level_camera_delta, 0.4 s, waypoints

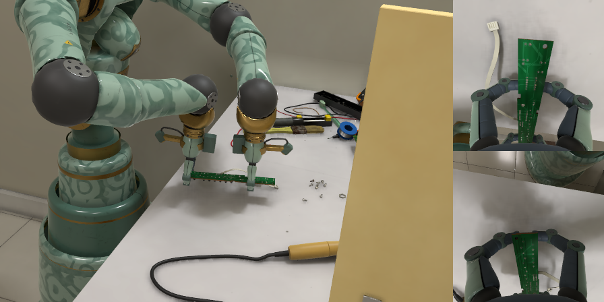R -52 505 813, -9 100 1, 9 0 100, 9, tips 0 -13 84, 0 7 84. L 63 505 801, 0 100 0, -9 0 -100, 10, tips 0 13 84, 0 -8 84. Camera 528, 2 48 88, 100 -4 0

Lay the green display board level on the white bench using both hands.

R500522499500500500491t500505497i500491495 L500522500500500500490t500494497i500510495
